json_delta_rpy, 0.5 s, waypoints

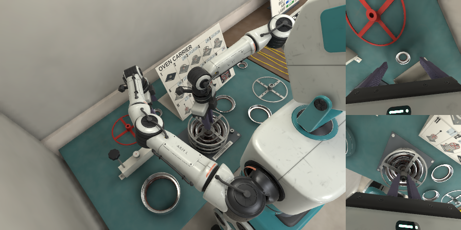R 350 66 130, -17 -9 -98, 48 -88 0, 24. L 611 179 49, -9 -18 -98, 89 -45 0, 116. Base. Camera 31 403 895, 49 -27 -83, -58 -81 -8

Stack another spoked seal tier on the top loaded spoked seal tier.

{"right": {"position": {"x": -0.1, "y": 0.3, "z": -12.5}, "rotation": {"roll": -0.5, "pitch": 0.1, "yaw": 0.5}, "grip": 0.00}, "left": {"position": {"x": 0.5, "y": -0.1, "z": -28.8}, "grip": 0.65}, "base": {"forward": -0.2, "left": 0.0, "turn_left": 0.0}}
